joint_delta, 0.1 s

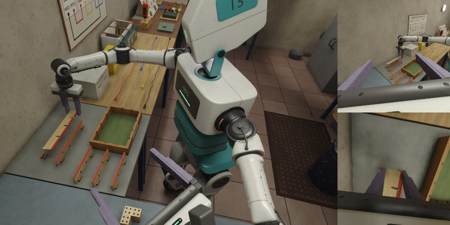R joints 79 37 -72 62 -103 97 142, 587 -312 936, 0 0 -100, -87 48 0, 46. L joints 64 71 -14 79 -41 92 -38, 445 344 1332, 32 -92 -22, -93 -35 9, 128. Torso joints 384. Base. Camera 484 578 1733, -31 -66 -69, -93 35 9

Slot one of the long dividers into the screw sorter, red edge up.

R503499501499501503500490 B500500500
